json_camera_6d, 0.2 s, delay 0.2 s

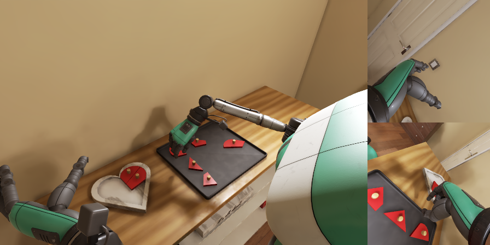R -12 117 931, -17 71 68, -68 41 -61, 14, tips 15 27 125, 15 68 125, 6 43 74, -10 40 66, -22 39 59. L -231 76 406, -29 -60 74, 95 -12 27, 96, tips 15 12 123, 21 -106 124, 4 -106 125, -13 -107 122, -28 -104 102. Base. Camera 748, 3 -80 -60
{"right": {"position": [-0.012, 0.117, 0.931], "rotation": [0.713, 0.564, -0.416, -0.680, 0.413, -0.606], "gripper": 0.014, "thumb": [0.015, 0.027, 0.125], "index": [0.015, 0.068, 0.125], "middle": [0.006, 0.043, 0.074], "ring": [-0.010, 0.040, 0.066], "little": [-0.022, 0.039, 0.059]}, "left": {"position": [-0.231, 0.076, 0.406], "rotation": [0.077, -0.790, -0.608, 0.954, -0.119, 0.275], "gripper": 0.096, "thumb": [0.015, 0.012, 0.123], "index": [0.021, -0.106, 0.124], "middle": [0.004, -0.106, 0.125], "ring": [-0.013, -0.107, 0.122], "little": [-0.028, -0.104, 0.102]}, "base": [0.000, 0.000, 0.000]}

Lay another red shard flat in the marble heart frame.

{"right": {"position": [0.023, 0.117, 0.947], "rotation": [0.846, 0.512, -0.150, -0.443, 0.518, -0.732], "gripper": 0.014, "thumb": [0.015, 0.026, 0.124], "index": [0.015, 0.068, 0.125], "middle": [0.006, 0.043, 0.074], "ring": [-0.010, 0.040, 0.066], "little": [-0.021, 0.039, 0.059]}, "left": {"position": [-0.231, 0.076, 0.406], "rotation": [0.076, -0.790, -0.608, 0.954, -0.120, 0.275], "gripper": 0.096, "thumb": [0.015, 0.012, 0.123], "index": [0.021, -0.106, 0.124], "middle": [0.004, -0.106, 0.125], "ring": [-0.013, -0.107, 0.122], "little": [-0.028, -0.104, 0.102]}, "base": [0.000, 0.000, 0.000]}
